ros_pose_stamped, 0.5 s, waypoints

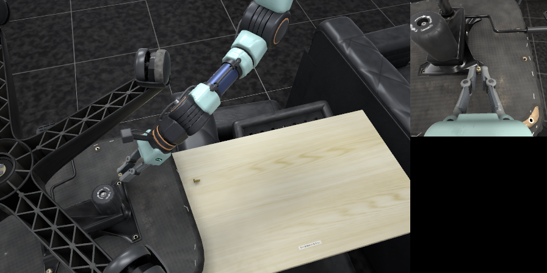R 410 377 118, 71 30 -63, 39 -92 0, 11. Base. Camera 213 749 852, 0 -55 -84, -100 1 0
pose: {position: {x: 0.4101, y: 0.3767, z: 0.1176}, orientation: {x: -0.885, y: -0.181, z: -0.419, w: 0.085}}
gripper: {position: 0.0113}
base: {forward: 0.0000, left: 0.0000, turn_left: 0.000}

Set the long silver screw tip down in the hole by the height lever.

pose: {position: {x: 0.4208, y: 0.3814, z: 0.1148}, orientation: {x: -0.885, y: -0.181, z: -0.419, w: 0.085}}
gripper: {position: 0.0000}
